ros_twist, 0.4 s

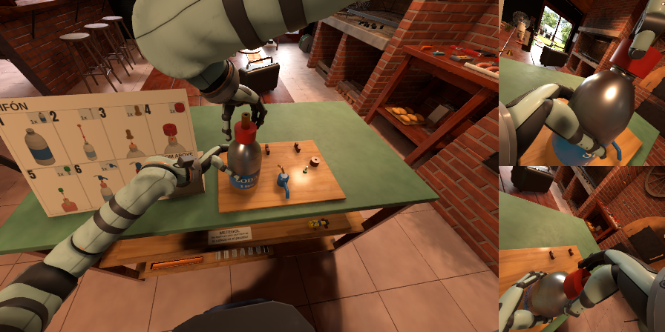R 507 -48 236, 1 -1 -100, 47 -88 1, 61, tips 8 -1 104, 20 73 105, 6 73 105. L 509 -44 121, -20 -93 -30, -98 20 1, 81, tips 10 12 102, 18 -85 105, 3 -85 105. Base. Camera 206 -11 464, 64 -12 -76, -14 -99 4

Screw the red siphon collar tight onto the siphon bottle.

right_twist: {linear: {x: -0.002, y: 0.000, z: -0.005}, angular: {x: 0.00, y: 0.02, z: 1.44}}
right_gripper: {position: 0.056}
right_thumb: {thumb_x: 0.007, thumb_y: 0.000, thumb_z: 0.000}
right_index: {index_x: 0.000, index_y: 0.000, index_z: 0.000}
right_middle: {middle_x: 0.000, middle_y: 0.000, middle_z: 0.000}
left_twist: {linear: {x: 0.000, y: -0.001, z: 0.000}, angular: {x: 0.00, y: 0.00, z: 0.00}}
left_gripper: {position: 0.069}
left_thumb: {thumb_x: -0.006, thumb_y: 0.001, thumb_z: 0.000}
left_index: {index_x: 0.000, index_y: 0.000, index_z: 0.000}
left_middle: {middle_x: 0.003, middle_y: 0.002, middle_z: 0.000}
cmd_vel: {linear: {x: 0.000, y: 0.000}, angular: {z: 0.000}}
